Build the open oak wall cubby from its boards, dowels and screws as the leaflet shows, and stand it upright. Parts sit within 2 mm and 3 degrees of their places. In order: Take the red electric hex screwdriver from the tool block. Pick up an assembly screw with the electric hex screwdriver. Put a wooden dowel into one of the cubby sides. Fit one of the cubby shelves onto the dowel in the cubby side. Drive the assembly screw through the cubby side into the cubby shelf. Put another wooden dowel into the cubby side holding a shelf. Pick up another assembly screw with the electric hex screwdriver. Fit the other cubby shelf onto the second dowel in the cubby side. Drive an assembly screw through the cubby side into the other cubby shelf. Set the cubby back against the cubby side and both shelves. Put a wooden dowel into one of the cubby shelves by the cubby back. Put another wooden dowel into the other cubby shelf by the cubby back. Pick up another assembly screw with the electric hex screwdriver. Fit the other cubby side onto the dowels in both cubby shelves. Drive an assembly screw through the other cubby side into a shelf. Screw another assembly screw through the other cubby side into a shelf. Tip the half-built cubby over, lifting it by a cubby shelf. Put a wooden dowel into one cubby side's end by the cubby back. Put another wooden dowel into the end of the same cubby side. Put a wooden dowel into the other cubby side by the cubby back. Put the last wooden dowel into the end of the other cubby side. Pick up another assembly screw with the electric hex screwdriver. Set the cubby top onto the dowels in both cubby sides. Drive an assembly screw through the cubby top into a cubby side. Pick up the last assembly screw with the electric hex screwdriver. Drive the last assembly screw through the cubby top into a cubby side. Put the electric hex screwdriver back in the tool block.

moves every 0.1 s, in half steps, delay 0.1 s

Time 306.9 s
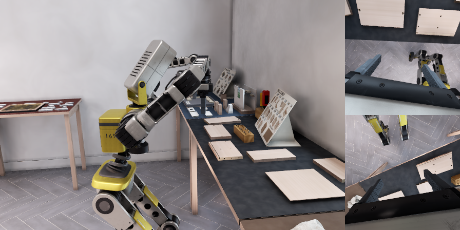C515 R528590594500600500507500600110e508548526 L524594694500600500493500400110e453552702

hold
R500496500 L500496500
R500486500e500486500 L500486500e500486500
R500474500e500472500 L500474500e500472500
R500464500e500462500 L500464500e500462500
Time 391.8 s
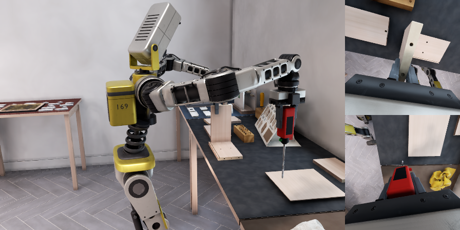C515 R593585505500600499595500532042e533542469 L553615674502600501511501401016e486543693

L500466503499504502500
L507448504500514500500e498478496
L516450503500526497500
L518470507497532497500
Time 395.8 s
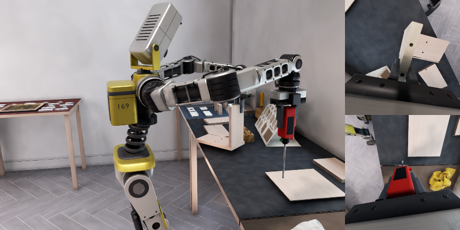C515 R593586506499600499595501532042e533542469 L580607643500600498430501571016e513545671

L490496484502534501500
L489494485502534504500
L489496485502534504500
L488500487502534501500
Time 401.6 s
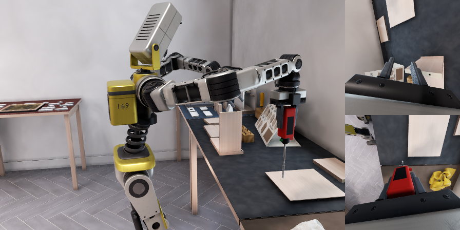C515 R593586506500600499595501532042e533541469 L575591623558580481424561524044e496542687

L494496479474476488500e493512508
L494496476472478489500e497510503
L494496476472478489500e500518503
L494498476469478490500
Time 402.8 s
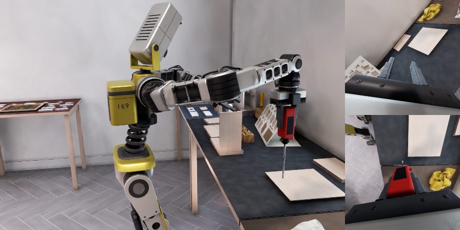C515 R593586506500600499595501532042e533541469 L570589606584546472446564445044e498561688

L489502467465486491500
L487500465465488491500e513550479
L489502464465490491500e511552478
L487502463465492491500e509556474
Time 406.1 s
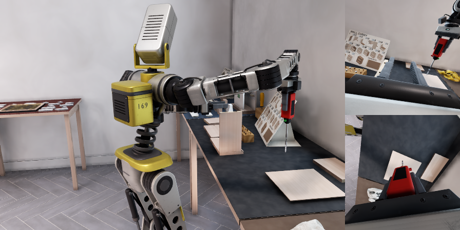C515 R616586569500600498574501567042e576541509 L558590620599500510510500401044e470602676

hold
hold
L500500500
hold
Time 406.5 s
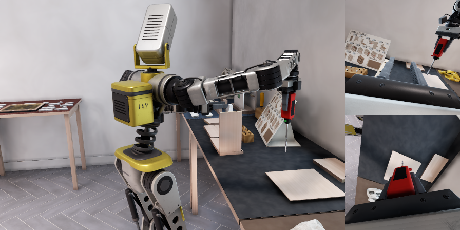C515 R616586568500600499574501567042e576541509 L559590619599500510510500401044e469602676

hold
L512486505500500503500
L517474514499502507500
L498476536499510510500
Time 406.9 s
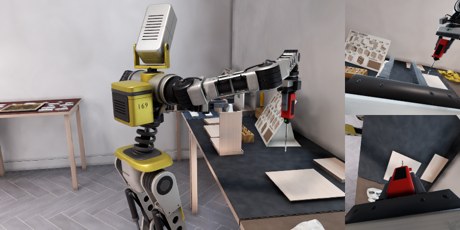C515 R616586568500600499574501567042e576541509 L560588620599502510510500401044e470602676

L471486555497518510500
L446514556495520506500e391460562
L434544549494516500500e373482541
L439570537497510497500
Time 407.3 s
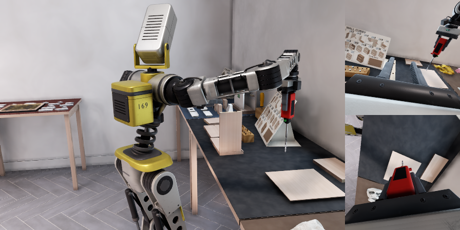C515 R616586568500600499574501567042e576541509 L553589631600508498498498400044e457593687

L452586525498502496500
L471598512500496494500
L489602501502490494500e471560457
L507600492505484494500e503564450
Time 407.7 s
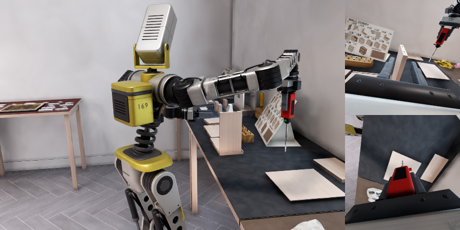C515 R616585568500600499574501567042e576541509 L544608636600505498498497400044e435599685

L517590486505482494500e519566445
L519568484502486494500e521552452
L515544489503490497500
L508520497501494498500
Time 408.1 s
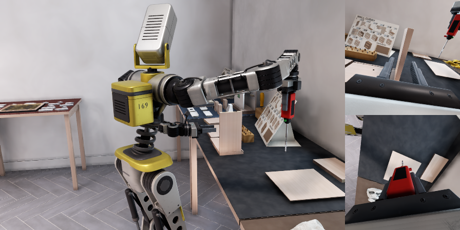C515 R616586568500600499574501567042e576541509 L547626633600500509509500400044e437612674

hold
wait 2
L500500500
L502500501
L511500502
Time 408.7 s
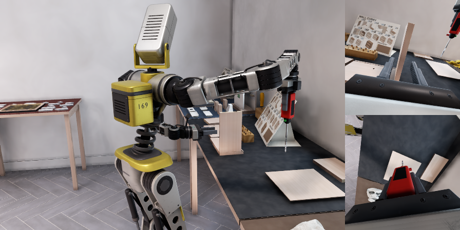C515 R616586568500600499574501567042e576541509 L548627633599500511511500401044e438614672

L523500504
L536500504
L543500505502498501500
L541500504
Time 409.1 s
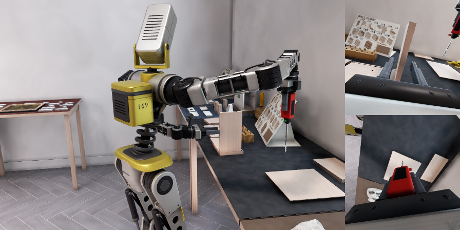C515 R616586568500600499574501567042e576541509 L553627633599500511511500401044e442615671

L537500506499500502500
L531500503
L526500504e524496500
L514500502
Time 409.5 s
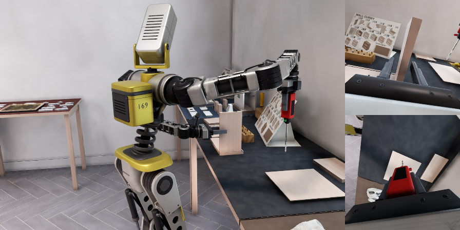C515 R616586568500600499574501567042e576541509 L561628634599501511511500401044e448616669

hold
hold
L500498500500500500460
L500500500500500500460
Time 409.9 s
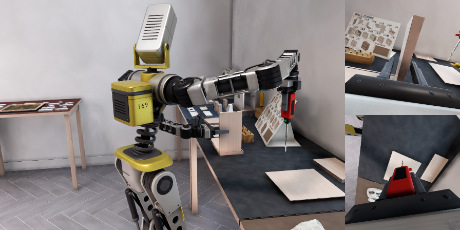C515 R616586568500600499574501567042e576541509 L563628635599501511511500401044e450615670

L500500500500500500465
hold
hold
hold
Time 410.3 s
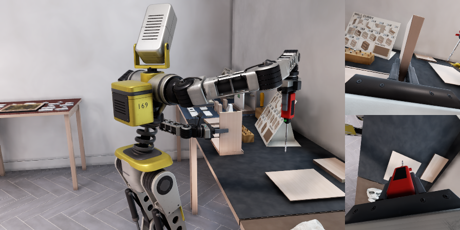C515 R616586568500600499574501567042e576541509 L563627635599501511511500401016e451615670

hold
L497488500503500500500
L497476500509500502500
L500470500521502503500
L500476497531506503500
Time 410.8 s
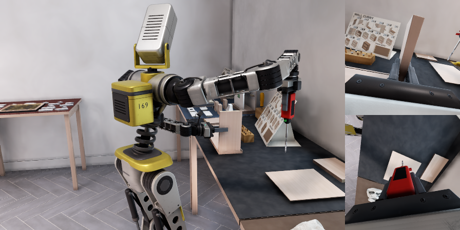C515 R617586568500600499574501567042e576541509 L563625635599503511511504401016e451614671

L498482499537506506500
L498484499539504507500e516474524
L498488499539504507500
L498492499539506507500
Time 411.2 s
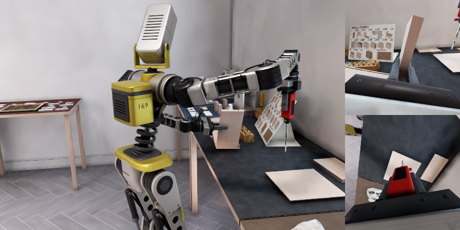C515 R616586568500600499574501567042e576541509 L563623634599508509506530405016e453610675

L496498499539506507500
L496500499540506506500
L496502499541504504500
L494502500541504504500e514480512
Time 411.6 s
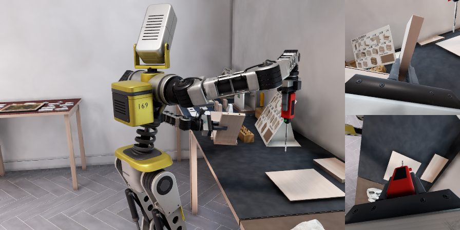C515 R616586568500600499574501567042e576541509 L562623634599512507500555416016e455605679

L494504498540506506500
L494504500542504507500
L494506500542504507500
L493504499540504506500
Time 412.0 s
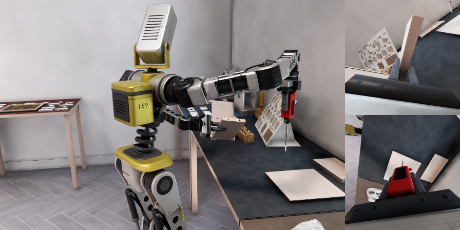C515 R616586568500600499574501567042e576541509 L561625634598515508493576436016e458602681

L493504499540506503500
L493504499541506504500
L494504500541504504500e516484506
L493504499540504503500
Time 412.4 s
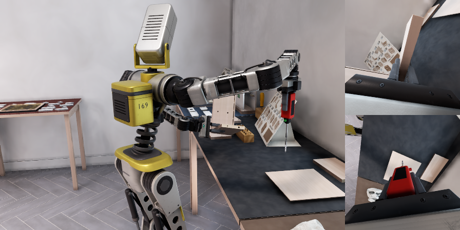C515 R616586568500600499574501567042e576541509 L560626634598518509487591460016e460599682

L493504499540504503500
L493502499540504503500
L493502499540504503500
L493504499540504503500e516486503
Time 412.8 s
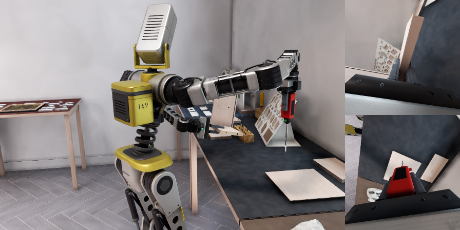C515 R616586568500600499574501567042e576541509 L558628634598518511483598488016e462596683

L493502499540504503500
L493500502540504503500
L492502501538504501500
L493502499540504500500
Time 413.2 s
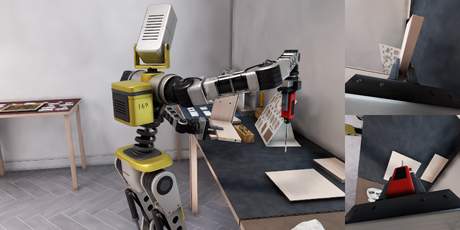C515 R617586568500600499574501567042e576541509 L557629634597518513480597516016e465594684

L493502499540504500500
L494500500538504501500e514490499
L494502500537504500500
L493502499538504499500
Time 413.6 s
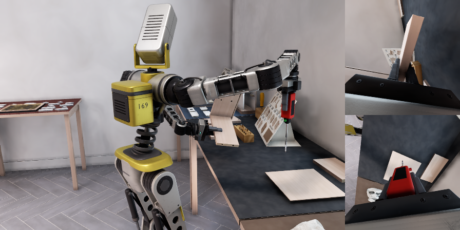C515 R616586568500600499574501567042e576541509 L555630634598516514479587544016e468592683

L493500499538504499500
L496500499537504497500e515492497
L494500500535504499500
L494500500535504499500
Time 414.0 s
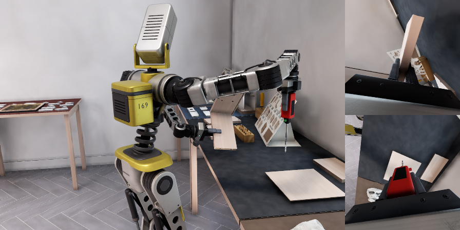C515 R616586568500600499574501567042e576541509 L554631634598512515481571567016e471591683

L496500499537504497500
L496500499537504497500
L496500499535504496500
L496502499535502496500e497510497
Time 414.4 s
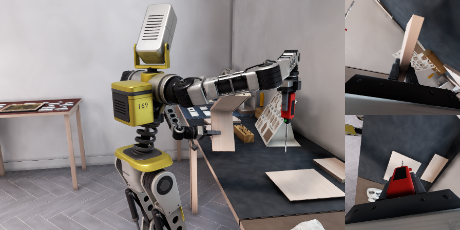C515 R617586568500600499574501567042e576541509 L553632634599508514483549585016e473590682

L496502499535502496500
L496504499532504496500e489514498
L497504497532504496500e486518498
L497508500534504495500
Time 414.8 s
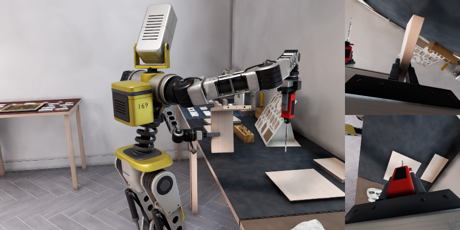C515 R617586568500600499574501567042e576541509 L552633634599503513487524596016e472592681

L498508499531504495500e493514496
L500508497525502495500e485518495
L498516499513500498500e488520492
L500520500503500497500
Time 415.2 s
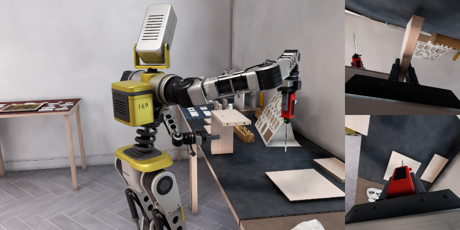C515 R616585568500600499574501567042e576541509 L552636633599498511489500599016e470595680

L500512500
hold
hold
R497486503500506500500
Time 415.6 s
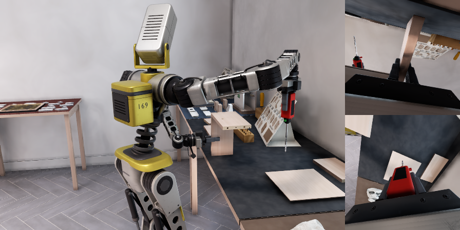C515 R616586568500600499574501567042e576541509 L552638633599498511489499599016e470597679

R493474505500514500500
R489458509500522500500
R485448514500530500500
R479442521500534500500
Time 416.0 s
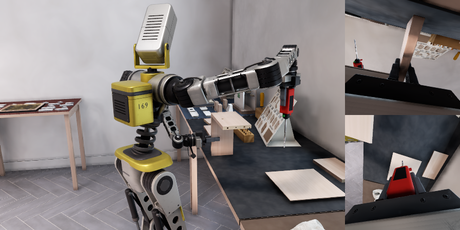C515 R615579569500600499582501557042e576540510 L552638634599498511489500599016e470597679

R475442526501536498500
R470446529501536498500
R466448534500536500500
R463450537500536500500
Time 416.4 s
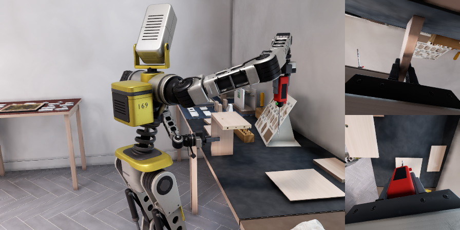C515 R609567575500600499595500532042e576534514 L552638633599498511489499599016e470597679

R459454539500536500500
R455456543500536500500e489460528
R452458546500536500500e482450530
R451460548500536500500e484458531
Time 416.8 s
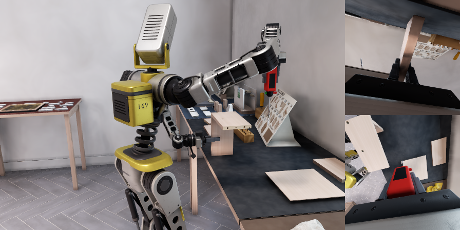C515 R599557584500600499600500505042e575527521 L552638634599498511489500599016e470597679

R451464548500538500500e487466534
R450468549500538500500e486468535
R446470551502536501500e484470537
R446472551502536501500e483472538
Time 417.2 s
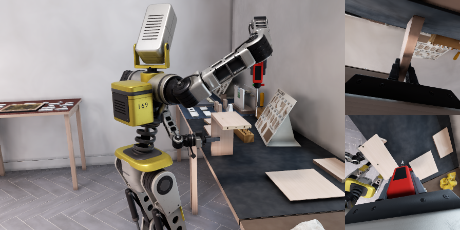C515 R588550595500600499597500477042e572519528 L552638633599498511489500599016e470597679

R447474552501536498500e480472541
R447480552500536500500e479472543
R446482551500536500500
R448484551500538500500
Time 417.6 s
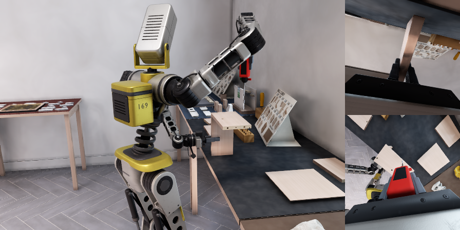C515 R576545607499600499587500451042e567512538 L552638634599498511489500599016e470597679

R450486549500538500500
R451490548500536500500
R454494545502536501500
R455498543502536501500
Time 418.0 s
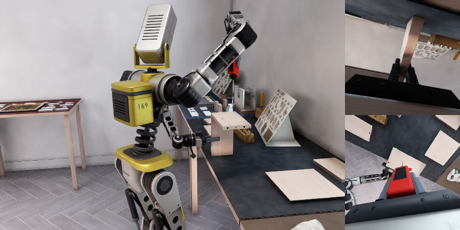C515 R565543618500600499570500428042e562508547 L552638634599498511489500599016e470597679

R458500540500536500500
R460502537500536500500
R466504534501536498500
R470508529500536500500e476488522
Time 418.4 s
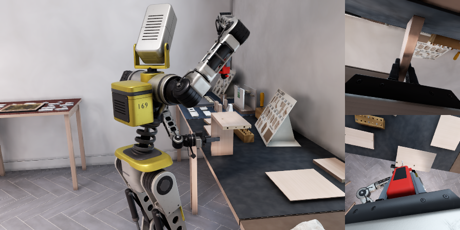C515 R556544626499600500547500412042e557505555 L552638634599498511489500599016e470597679

R472512526500536500500e477490520
R477514520500536500500e484494515
R484516515500532500500e489496509
R489512509502524501500e492496506
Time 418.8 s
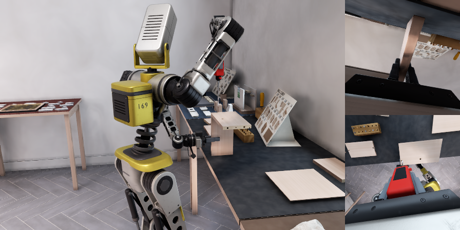C515 R550547632500600500521500402042e553503560 L552638634599498511489500599016e470597679

R493508505502516501500
R497502503500508500500
hold
R500498500
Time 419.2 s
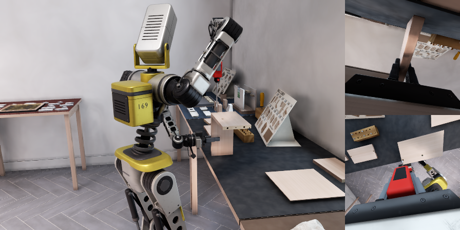C515 R549549633499600501511501401042e552503561 L552638633599498511489500599016e470597679

hold
hold
hold
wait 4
R500508500
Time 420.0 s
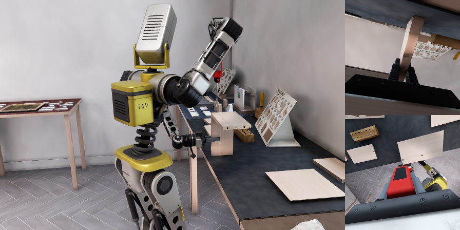C515 R549549633499600501511501401042e552503561 L552638634599497511489500599016e470597679

R500520497
R500524497
R501522498
R501520498
